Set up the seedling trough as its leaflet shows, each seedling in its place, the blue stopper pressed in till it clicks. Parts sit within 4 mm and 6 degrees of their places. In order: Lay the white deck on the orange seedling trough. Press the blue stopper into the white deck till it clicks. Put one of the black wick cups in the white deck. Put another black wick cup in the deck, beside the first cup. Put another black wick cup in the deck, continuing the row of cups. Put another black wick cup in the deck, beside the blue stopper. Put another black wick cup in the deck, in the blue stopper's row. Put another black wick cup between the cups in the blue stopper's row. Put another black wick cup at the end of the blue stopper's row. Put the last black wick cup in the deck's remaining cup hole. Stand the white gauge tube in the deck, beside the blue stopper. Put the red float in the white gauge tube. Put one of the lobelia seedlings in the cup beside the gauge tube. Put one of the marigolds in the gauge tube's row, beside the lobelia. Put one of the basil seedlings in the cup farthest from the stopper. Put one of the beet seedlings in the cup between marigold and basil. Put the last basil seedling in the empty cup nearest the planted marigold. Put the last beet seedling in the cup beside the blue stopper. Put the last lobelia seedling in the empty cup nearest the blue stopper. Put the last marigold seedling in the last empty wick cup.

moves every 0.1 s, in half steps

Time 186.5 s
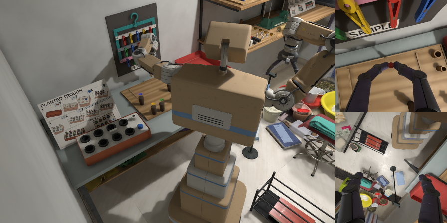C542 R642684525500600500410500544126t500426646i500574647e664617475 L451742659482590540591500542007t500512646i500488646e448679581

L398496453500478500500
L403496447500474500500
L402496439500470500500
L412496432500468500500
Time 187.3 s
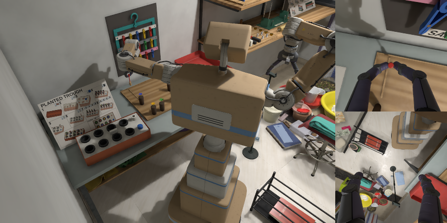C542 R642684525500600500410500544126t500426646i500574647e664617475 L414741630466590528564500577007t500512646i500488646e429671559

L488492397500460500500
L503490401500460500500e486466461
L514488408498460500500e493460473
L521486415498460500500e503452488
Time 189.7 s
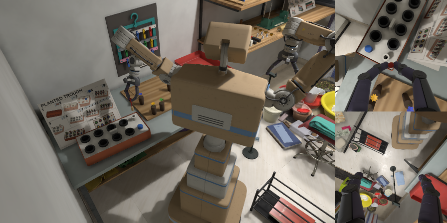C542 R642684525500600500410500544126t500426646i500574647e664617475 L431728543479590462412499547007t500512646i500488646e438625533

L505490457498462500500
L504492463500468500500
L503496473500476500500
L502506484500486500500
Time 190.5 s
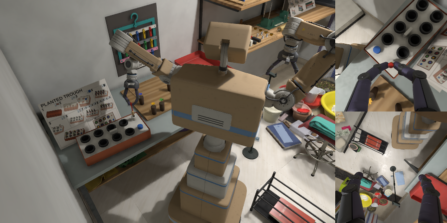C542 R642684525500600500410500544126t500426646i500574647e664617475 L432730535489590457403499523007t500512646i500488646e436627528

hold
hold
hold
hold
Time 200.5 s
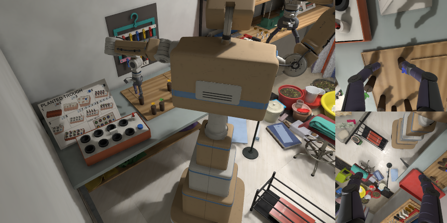C542 R636647538500600500405500531126t500426646i500574647e665579491 L437745579494600496454501589049t500533646i500467647e422641544

L510504555507528491500
L509504541505520493500
L508504531504516496500
L504506516502508498500
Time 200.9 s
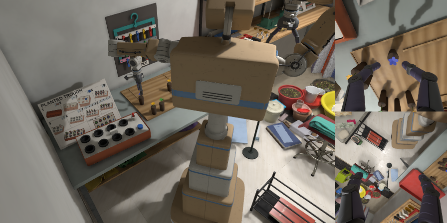C542 R636647538500600500405500531126t500426646i500574647e665579491 L439747589500600499469500595049t500533646i500467647e424645547

L500506502
L502504496
hold
hold
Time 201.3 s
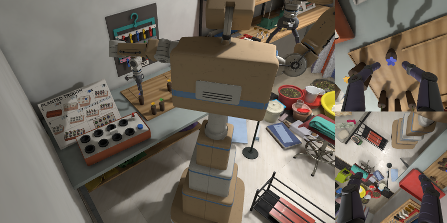C542 R636647538500600500405500531126t500426646i500574647e665579491 L439748590500600500470500595049t500533646i500467647e425646548

hold
hold
hold
L500496496
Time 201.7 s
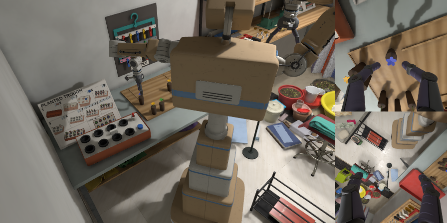C542 R636647538500600500405500531126t500426646i500574647e665579491 L439748590500600500470500595049t500533646i500467647e425646548

hold
hold
hold
L502514498
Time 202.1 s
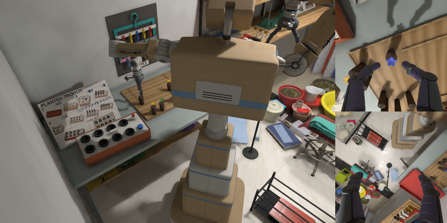C542 R636647538500600500405500531126t500426646i500574647e665579491 L439748589500600500470500595049t500533646i500467647e425646548

L502532498
L502542498
L502540498502500500500t500495500i500505500
L502530498
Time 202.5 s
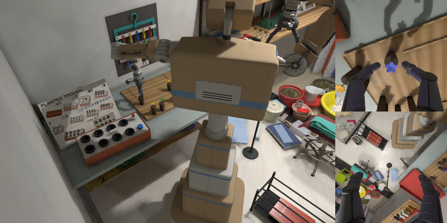C542 R636647538500600500405500531126t500426646i500574647e665579491 L439756590500600500470500595048t500532646i500468647e427651550

L502518496t500495500i500505500
L502506496t500495500i500505500
Lt500495500i500505500
Lt500495500i500505500
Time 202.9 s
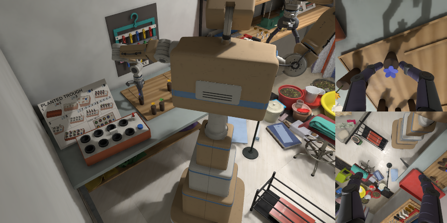C542 R636647538500600500405500531126t500426646i500574647e665579491 L439759589500600500470500595035t500526646i500474647e427653550

Lt500495500i500505500
Lt500495499i500507498
L502488498t500491497i500515495
L502476498t500487495i500521492
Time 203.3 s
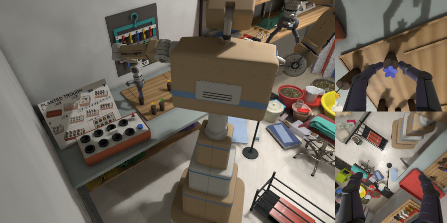C542 R636647538500600500405500531126t500426646i500574647e665579491 L439759589500600500470500595032t500524646i500475647e427652550

L499452494i500520493
L496432486t500486495i500521493
L490422463
L481428438
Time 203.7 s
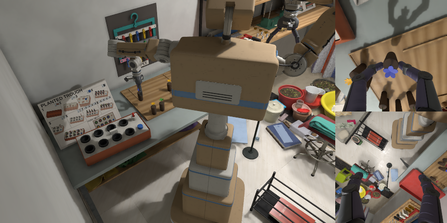C542 R636647538500600500405500531126t500426646i500574647e665579491 L438749588500600501470499595030t500523646i500476646e423643545

L472444415
L467462403e482426444
L467478401e488436443
L467486401
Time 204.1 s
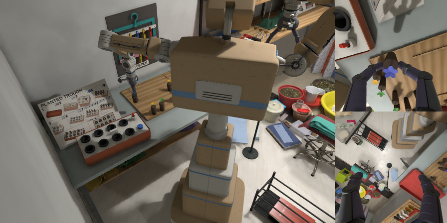C542 R636647538500600500405500531126t500426646i500574647e665579491 L431738568500600501470499595030t500523646i500476646e419627533

L464490397
L466490397
L466490397
L467492401
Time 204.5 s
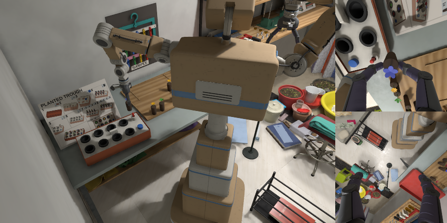C542 R636647538500600500405500531126t500426646i500574647e665579491 L425737549500600500470499595030t500523646i500476646e419615524

L467494405
L472494415
L478498432e501492476
L484502451
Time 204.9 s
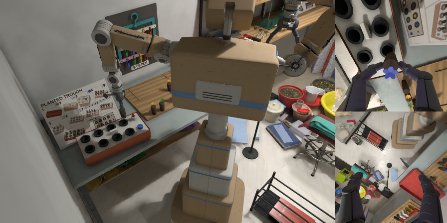C542 R636647538500600500405500531126t500426646i500574647e665579491 L418736530500600500470500595030t500523646i500476646e420611518

L491506475
L497506490
hold
hold
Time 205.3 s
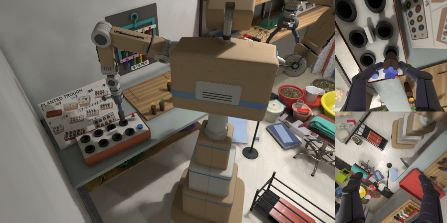C542 R636647538500600500405500531126t500426646i500574647e665579491 L416738526500600500470500595030t500523646i500476646e420612517

hold
hold
L502514498
L500532498
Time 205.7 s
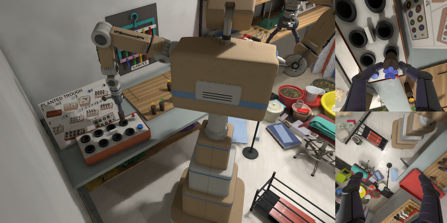C542 R636647538500600500405500531126t500426646i500574647e665579491 L417739526500600500470500595030t500523646i500476646e419613518

L498546498
L500552498
L502548498
L502540498
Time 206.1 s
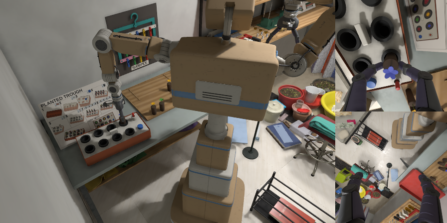C542 R636647538500600500405500531126t500426646i500574647e665579491 L416750526501600500470500595030t500523646i500476646e417623524

L502528498
L502514498t500490497i500515496
L502506496t500496499i500505499
Lt500501500i500499500
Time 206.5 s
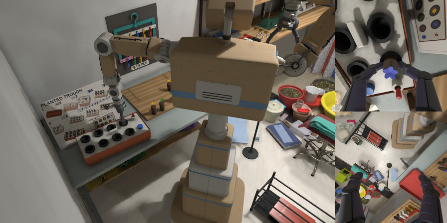C542 R636647538500600500405500531126t500426646i500574647e665579491 L416755526500600500470500595031t500523646i500476647e417628527

L502498498t500503500i500497500
Lt500505500i500496500
Lt500507500i500494500
Li500496500
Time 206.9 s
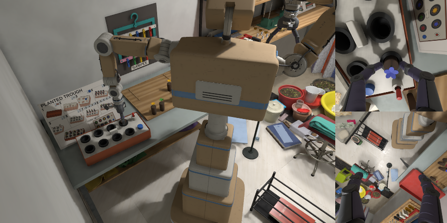C542 R636647538500600500405500531126t500426646i500574647e665579491 L416755526500600500470500595041t500529646i500471647e417628527

Lt500503500
hold
L502488498
L502478498
